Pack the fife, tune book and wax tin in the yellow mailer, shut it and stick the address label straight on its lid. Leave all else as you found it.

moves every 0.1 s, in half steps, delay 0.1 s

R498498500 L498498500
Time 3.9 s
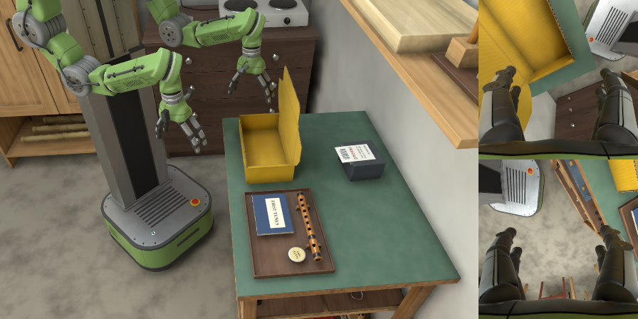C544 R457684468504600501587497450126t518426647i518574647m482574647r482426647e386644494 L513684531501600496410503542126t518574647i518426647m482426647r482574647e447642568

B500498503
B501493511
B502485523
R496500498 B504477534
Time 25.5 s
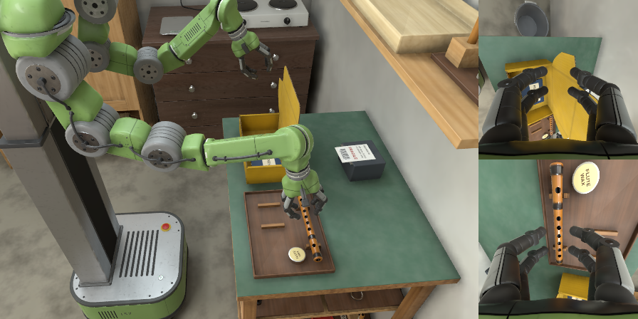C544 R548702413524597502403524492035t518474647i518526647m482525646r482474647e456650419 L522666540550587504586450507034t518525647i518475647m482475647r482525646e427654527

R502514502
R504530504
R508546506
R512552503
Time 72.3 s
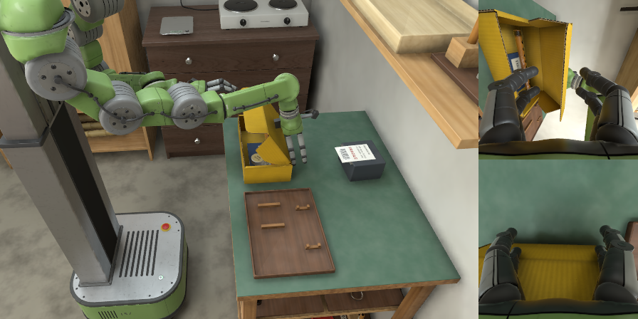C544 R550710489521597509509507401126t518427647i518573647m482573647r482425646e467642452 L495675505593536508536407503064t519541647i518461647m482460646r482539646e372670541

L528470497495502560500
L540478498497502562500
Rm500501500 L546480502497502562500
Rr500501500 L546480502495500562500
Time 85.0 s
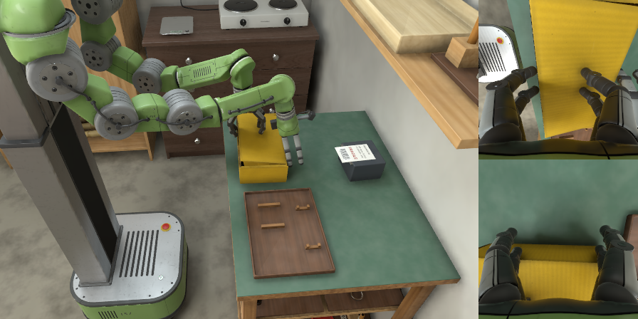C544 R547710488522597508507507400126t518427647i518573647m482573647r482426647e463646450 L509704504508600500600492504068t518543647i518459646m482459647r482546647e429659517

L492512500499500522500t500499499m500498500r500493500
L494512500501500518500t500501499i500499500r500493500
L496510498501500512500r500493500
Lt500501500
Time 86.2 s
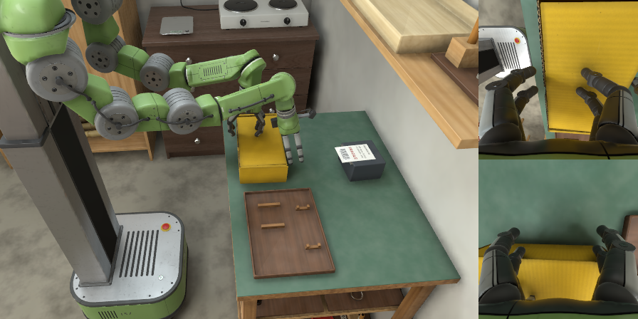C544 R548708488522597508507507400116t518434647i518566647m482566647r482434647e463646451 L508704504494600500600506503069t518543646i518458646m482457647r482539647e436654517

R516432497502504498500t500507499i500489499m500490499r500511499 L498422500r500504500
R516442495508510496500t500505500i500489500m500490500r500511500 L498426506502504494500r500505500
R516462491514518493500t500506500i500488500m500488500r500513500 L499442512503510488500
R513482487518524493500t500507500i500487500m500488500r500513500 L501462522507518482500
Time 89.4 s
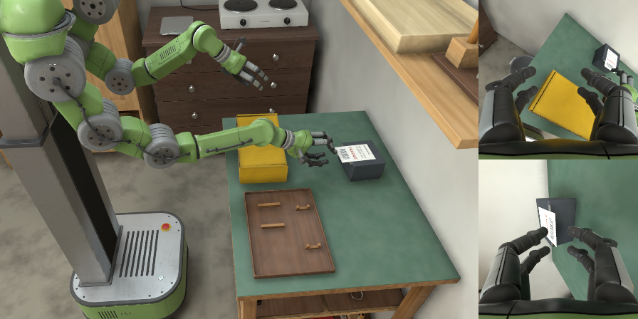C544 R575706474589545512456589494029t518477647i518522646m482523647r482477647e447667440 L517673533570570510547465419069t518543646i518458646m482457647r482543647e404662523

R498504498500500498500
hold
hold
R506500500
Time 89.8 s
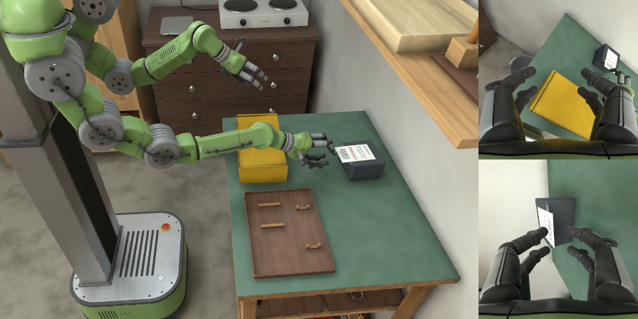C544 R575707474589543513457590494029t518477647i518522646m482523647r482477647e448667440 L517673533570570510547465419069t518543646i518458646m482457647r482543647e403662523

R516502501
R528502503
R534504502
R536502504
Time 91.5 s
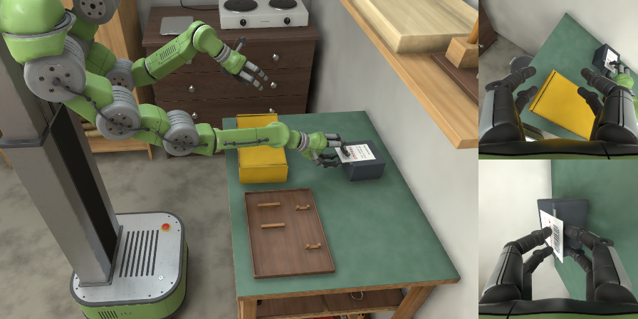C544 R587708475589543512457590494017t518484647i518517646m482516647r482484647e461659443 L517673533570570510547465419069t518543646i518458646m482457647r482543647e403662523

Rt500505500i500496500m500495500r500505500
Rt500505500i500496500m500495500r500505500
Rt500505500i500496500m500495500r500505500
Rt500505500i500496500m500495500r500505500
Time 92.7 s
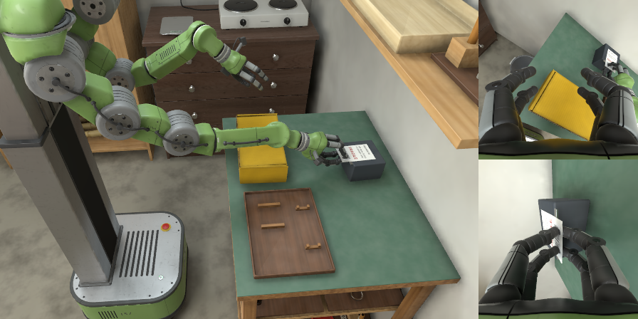C544 R587707476589543513457590494000t518495646i518507646m482507647r482495646e461659443 L517673533570570510547465419069t518543646i518458646m482457647r482543647e403662523

Rm500483491
hold
Lt500497500i500503500m500503500r500498500
R494496498 Lt500491500i500509500m500508500r500492500
R488490497 Lt500488500i500512500m500512500r500488500
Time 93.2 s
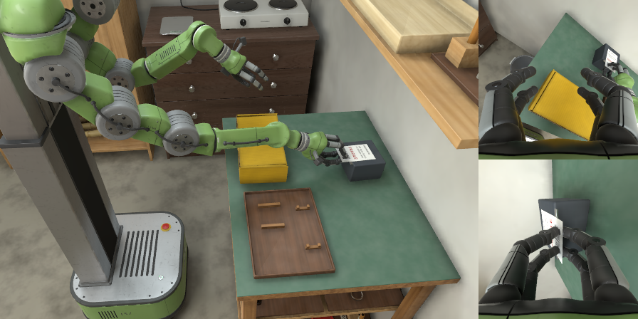C544 R587707476589543513457590494000t518495646i518507646m482507647r482495646e461659443 L517673533570570510547465419068t518542646i518458646m482457647r482542647e403662523

R478476495 Lt500488500i500512500m500512500r500488500
R466462494 Lt500488500i500512500m500512500r500487500
R460442494 Lt500489500i500512500m500512500r500488500
R454434494 Lt500495499i500508498m500509498r500491498
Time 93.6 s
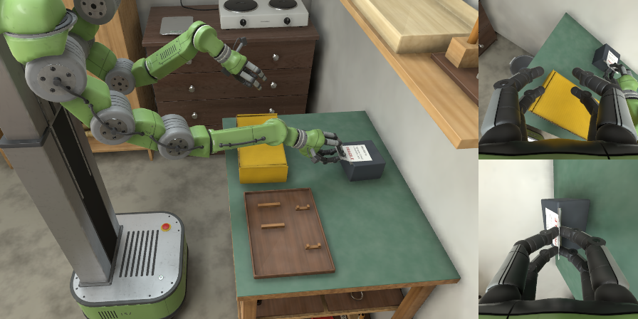C544 R583702475589544512457590494000t518496646i518507646m482506646r482494647e453663441 L517673533570570510547465419035t518525646i518474647m482473647r482527647e403662523

R450434497 Lt500499500i500501500m500502500r500498500
R446438499500502500500t500510495i500486493m500485493r500517491 Lt500498500i500503500m500503499r500496499
R432452511500504498500 L500500500t500490497i500513496m500514495r500486495
R415470524500504496500 L502500500502504504500t500499500i500501500m500501500r500499500
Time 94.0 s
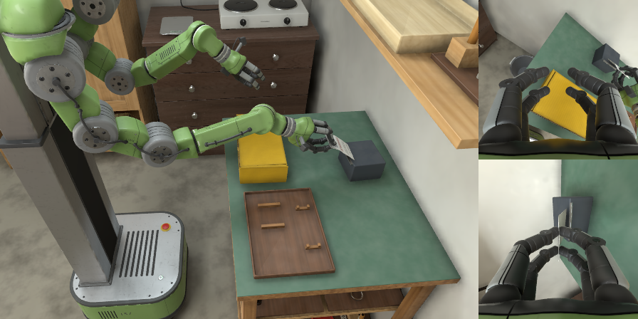C544 R573691474589544512457590494000t518496646i518507646m482506646r482495647e445666439 L517673533570570510547465419027t518521646i518478646m482478646r482521646e404662523

R402486535500504494500 L510504499504510510500t500498500i500504500m500503500r500496500
R396494541502504494500 L520510499509518516500t500504502i500494503m500494503r500507503
R394498545502506494500 L528516499511524519500
R394500545500506494500 L534518498511528521500
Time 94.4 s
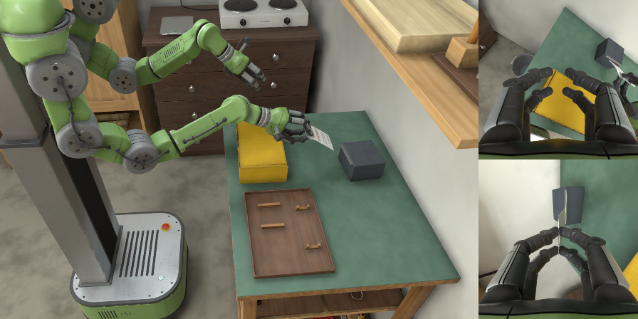C544 R551687482591541510459591496000t518496646i518507646m482506646r482495646e427672437 L520675532565575507542472414020t518518646i518482646m482482646r482517646e411660524

R394500545500506492500 L534518498513528523500
R394500545502504492500 L534516498513528523500
R396502543502504492500 L532516496513528523500
R402504539502504494500 L534518496511528523500
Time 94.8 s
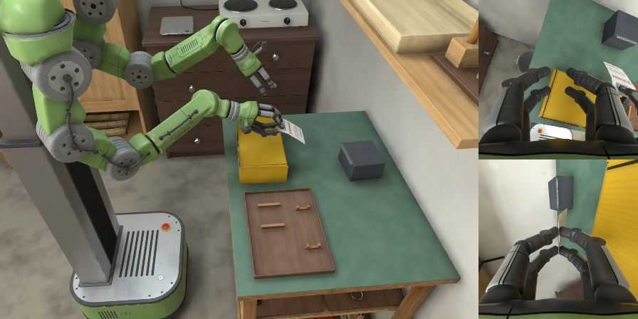C544 R532687490593537507463593497000t518496646i518507646m482506646r482495646e417675435 L527679532554584503529485406023t518520647i518480647m482480647r482520647e422656525

R421512528500504492500 L534518496513528523500
R443518517500502492500 L532518498511526523500
R468518508500500494500 L524514497509522518500
R486508505502500496500 L516508497507514512500
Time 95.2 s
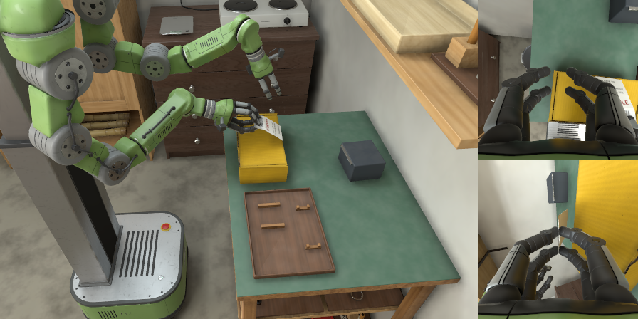C544 R516689496594532505468595498000t518496646i518507646m482506646r482495646e411676431 L533683532539592501511497401023t518520647i518480647m482480647r482520647e436649525

R494504500 L506502498504508506500
hold
hold
hold
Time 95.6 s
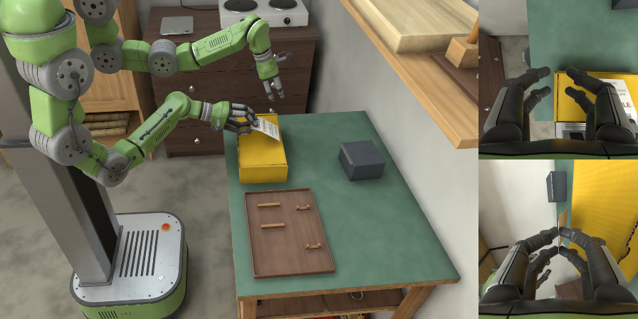C544 R514691497595531505469595498000t518496646i518507646m482506646r482495646e410677431 L536685532534594502504500400023t518520647i518480647m482480647r482520647e440647526

hold
R500498500
hold
R500498500
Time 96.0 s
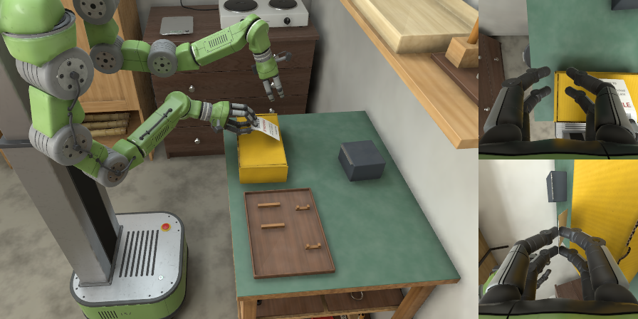C544 R514691497595531505469595498000t518496646i518507646m482506646r482495646e410677431 L536685532534594502504500400023t518520647i518480647m482480647r482520647e440647526

hold
R498498500
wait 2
R498502498 L501502484500500502500
R496508498 L502506466500500504500
R496514498500498498500 L505512442500500508500
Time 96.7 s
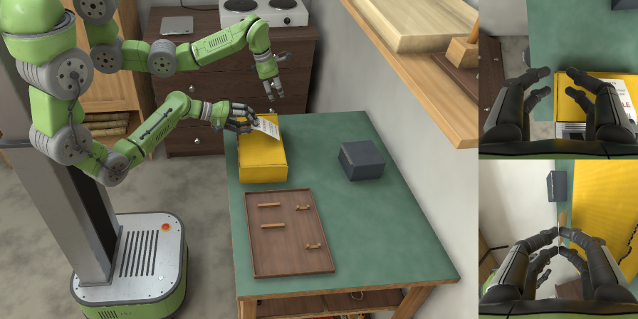C544 R514691497595531505469595498000t518496646i518507646m482506646r482495646e411677431 L536685531534594502504500400023t518520647i518480647m482480647r482520647e441647525

R496520498 L506518422499500510500
R494524496 L508524412499500510500
R492522498 L505530408499502510500
R492518500500498498500 L502536414500502508500
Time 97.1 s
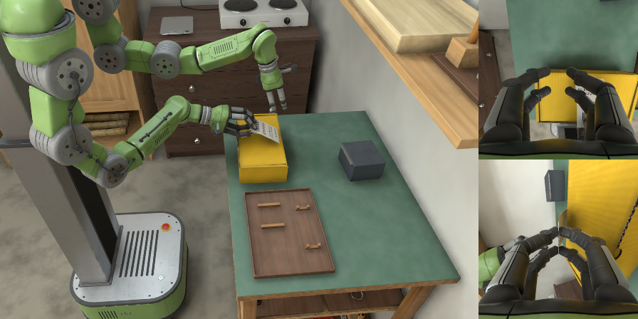C544 R514695497595530506470595498000t518496646i518507646m482506646r482495646e410677430 L537689516527596501504500400023t518520647i518480647m482480647r482520647e445645520

R494514500 L498540424500500504500
R494510498m500486494 L497542444498500502500
L496544462
L497538480
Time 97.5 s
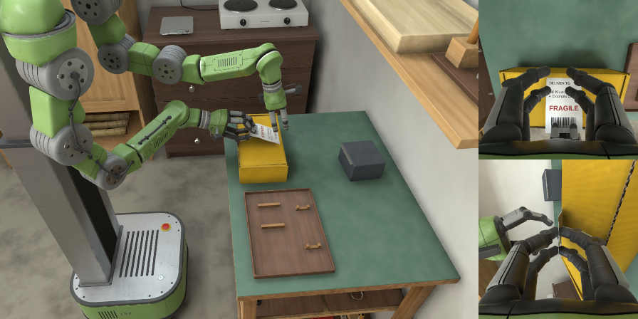C544 R513698497595529506471596498000t518496646i518507645m482506646r482495646e409678429 L537697501523597501504500400023t518520647i518480647m482480647r482520647e448647514

L496534490
L496522496
Rt500508496i500490495m500489495r500513493 L496514498
R498498500t500503498i500496498m500496498r500504498 L496512500
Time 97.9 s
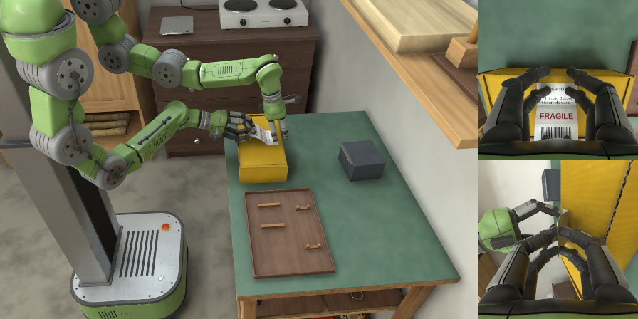C544 R513698497595529506471596498000t518496646i518507645m482506647r482495646e409678429 L537703498523597501504500400023t518520647i518480647m482480646r482520646e448649513

Rt500499500i500501500m500500499r500499500 L496512500
Rt500499500i500501500m500501500r500498500
Rt500499500i500502500m500502500r500498500
R498498500t500498500i500502500m500502500r500498500
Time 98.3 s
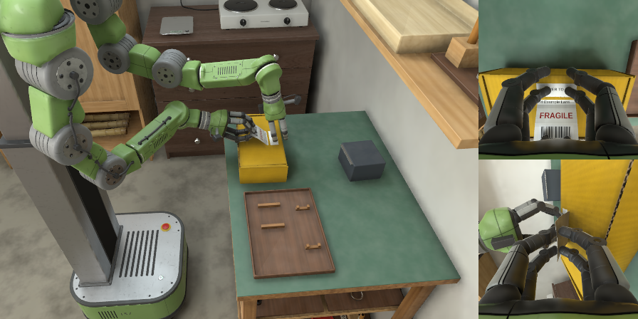C544 R513698497595529506471596498000t518494647i518509646m482508647r482493647e409678429 L537704497523597501504500400023t518520647i518480647m482480646r482519646e448649513

Rt500494500i500506500m500505500r500494500
Rt500493500i500507501m500507500r500493500
Ri500504501m500507500 Lr500502501
Ri500501500m500506500
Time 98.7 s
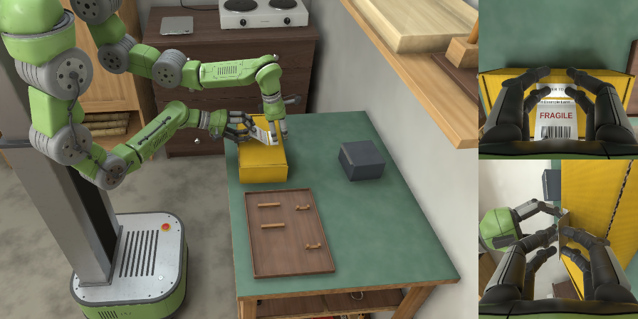C544 R512698497595529506471596498010t518488647i518514646m482512646r482488647e409678429 L537704497523597501504500400023t518520647i518480647m482480646r482519646e448649513

Rt500499500i500499500 Lm500500501
hold
hold
R492498500m500499500
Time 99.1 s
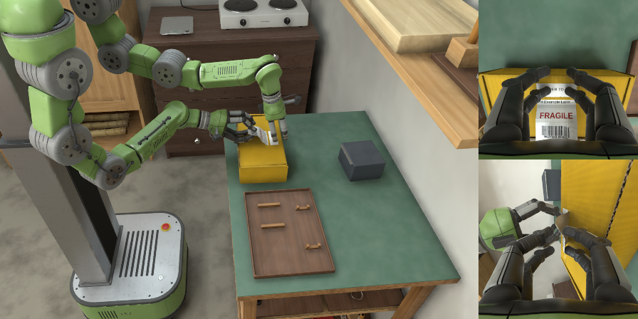C544 R512698497595529506471596498013t518486647i518515647m482517646r482485647e409678429 L537704498523597501504500400024t518520647i518480647m482480646r482519646e448649513

R484498499
R474496499
R466494498m500496499 Lr500503501
R460490494500500502500m500493498 Lm500499502
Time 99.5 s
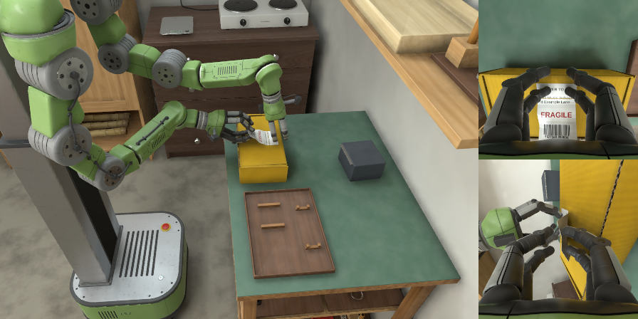C544 R510698496595529506471596498013t518486647i518515647m482521648r482485647e408678428 L537704497523597501504500400024t518520647i518480647m482480646r482519646e448649513

R463490484500502504500
R472484463501502510500m500498500
R481476443499502516500t500497500i500502500m500502500r500497500 Lm500497502
R490470426499504520500t500491500i500508500m500508500r500492500
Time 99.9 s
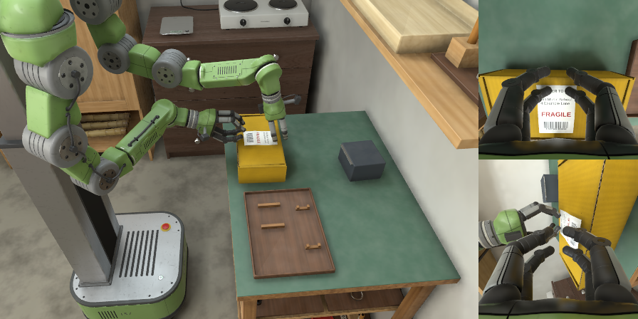C544 R503696493594533506468595498013t518486647i518515647m482515646r482485647e405677423 L537704498523597501504500400024t518520647i518480647m482482646r482520646e448649513

R498468418499504520500t500486500i500513500m500514500r500487500 L494512500r500503502
R508468418497502518500t500484500i500517500m500517500r500483500 L486512499500500496500m500496502
R520468421495502516500t500483500i500518500m500518500r500482500e476492491 L476512499500500494500
R528468422493500516500t500485500i500516500m500516500r500484500e484494507 L462512500500500492500m500496501
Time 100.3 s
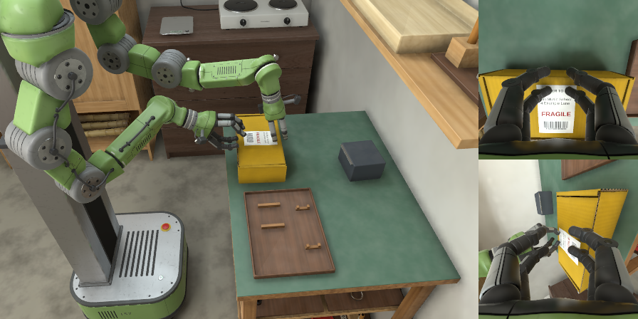C544 R502690477589546504454589498039t518472647i518527647m482527647r482473647e399674415 L537704497524597501504500400024t518520647i518480647m482481647r482520647e447650513

R534468424493500514500 L454512500499500490500m500496501r500503501
R536468424493500514500 L450512499501500488500m500496501
R538468422493500514500 L452512498501500488500
R538468422493498514500 L452512500501498488500
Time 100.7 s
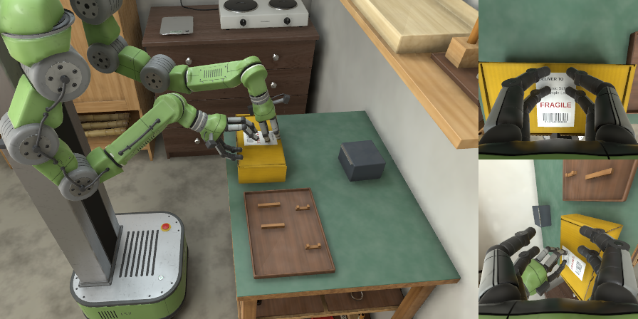C544 R510683458582557502443582493069t518457647i518542647m482542647r482458647e397672419 L529703497533594501503500400024t518520647i518480647m482479647r482520647e433656515

R538470424491498514500 L452512500499500488500
R538470424491500514500 L450512501499500490500
R536470426493500514500 L452510500501500490500
R533470430493500512500 L456510500501500490500r500501500
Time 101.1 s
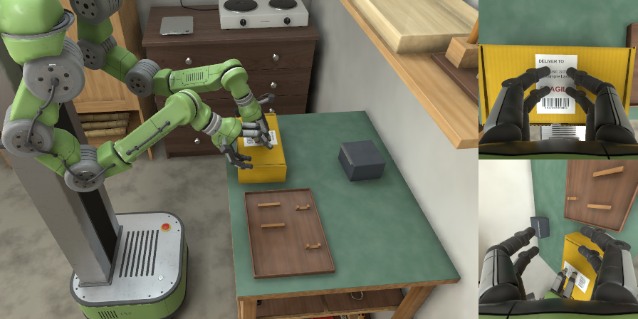C544 R517678444577564501436576489069t518457647i518542647m482543647r482457647e402671423 L521703497541591501504499400024t518520647i518480647m482479647r482521647e423660516

R529472438493500510500 L462510500501500490500m500498500
R520482457494500508500 L472510499
R511490475 L484510501500500498500
L500510502500500502500m500499501
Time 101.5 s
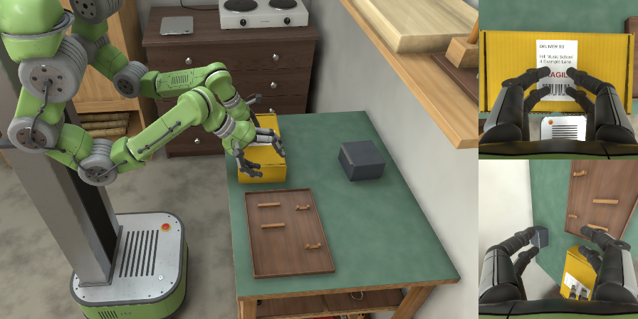C544 R523673432571570498430570485069t518457647i518542647m482543647r482457647e412668425 L515703497547588502504500400024t518520647i518480647m482479647r482521647e413662519

R500498498 L514508503500500506500
L534508502501500510500m500500501r500501501
L550508503499500512500
R502502500 L558508505499500514500
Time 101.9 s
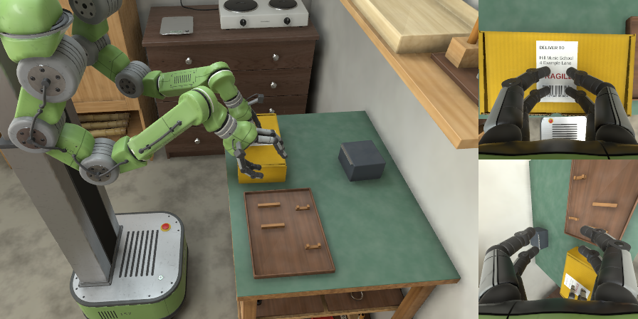C544 R523672430571570498430570485069t518457647i518542647m482543647r482457647e413667425 L517703497544590502504500400024t518520647i518480647m482480646r482520646e418661517

L558508505499500514500
L554508505501500514500
L550508505501500512500e568470491
L540508504501500510500m500497502e552474493
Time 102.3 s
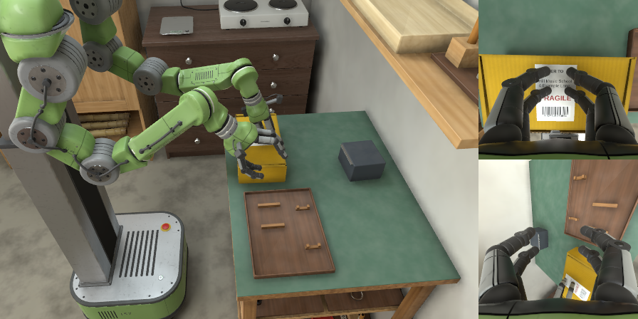C544 R523673430571570498430570485069t518457647i518542647m482543647r482457647e413667425 L529703497534594501504500400024t518520647i518480647m482481646r482519646e433656515

L528508505498500506500r500503502e536482496
L514508503m500496502
Lr500504502
hold
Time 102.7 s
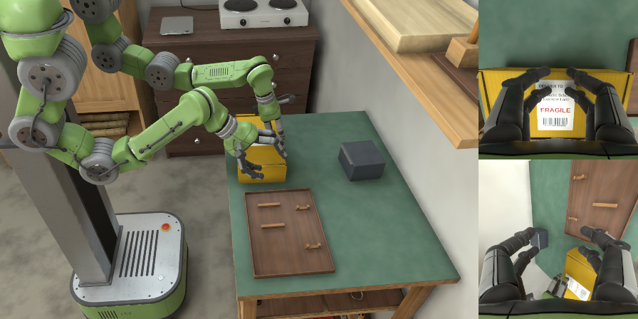C544 R523673430571570498430570485069t518457647i518542647m482543647r482457647e412667425 L535703497529596501504500400024t518520647i518480647m482481646r482519646e442651513

hold
L500498502t500505500i500495500m500490502r500510501
L498486504t500511500i500489500m500482501r500517501
L495466510502500496500t500515500i500485500m500475500r500523500
L489448519502498492500t500517500i500483500m500480499r500517499
